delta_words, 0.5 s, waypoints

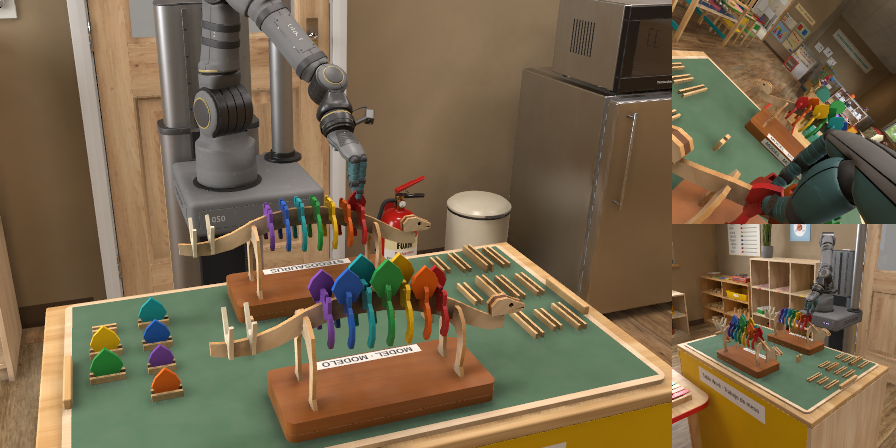R 39 459 1232, 7 99 -14, 27 -16 -95, 1, tips 13 29 104, 13 49 105, 5 38 56. Base. Camera 653, 0 39 92, 100 0 0

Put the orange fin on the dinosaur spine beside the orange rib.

R left 2 up 27 near 4 tipaway 0 open 4t500497500i499504500m500499505 B500500500
